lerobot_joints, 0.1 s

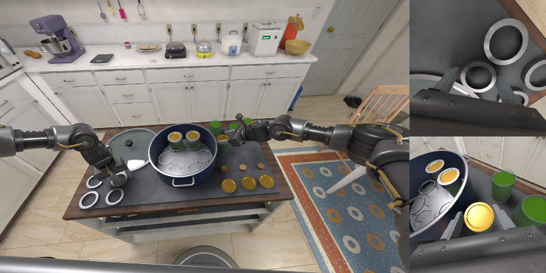R joints 76 32 -101 86 -21 -3 -102, 645 -72 122, 38 66 -64, 87 -50 0, 66. L joints 86 56 -121 102 -57 -9 -13, 443 421 29, 0 0 -100, -53 84 0, 83. Torso joints 810. Camera 130 3 685, 68 3 -73, 4 -100 0
{"right_j1.pos": 75.6, "right_j2.pos": 31.6, "right_j3.pos": -100.6, "right_j4.pos": 86.4, "right_j5.pos": -21.3, "right_j6.pos": -2.7, "right_j7.pos": -102.2, "right_grip.pos": 60, "left_j1.pos": 86.3, "left_j2.pos": 55.6, "left_j3.pos": -120.8, "left_j4.pos": 101.8, "left_j5.pos": -57.1, "left_j6.pos": -8.5, "left_j7.pos": -13.4, "left_grip.pos": 75, "t1.pos": 809.6}

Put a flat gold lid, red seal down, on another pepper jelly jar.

{"right_j1.pos": 75.7, "right_j2.pos": 31.6, "right_j3.pos": -100.5, "right_j4.pos": 86.4, "right_j5.pos": -21.4, "right_j6.pos": -2.6, "right_j7.pos": -102.2, "right_grip.pos": 73, "left_j1.pos": 86.3, "left_j2.pos": 55.5, "left_j3.pos": -120.8, "left_j4.pos": 101.8, "left_j5.pos": -57.1, "left_j6.pos": -8.5, "left_j7.pos": -13.3, "left_grip.pos": 39, "t1.pos": 809.6}
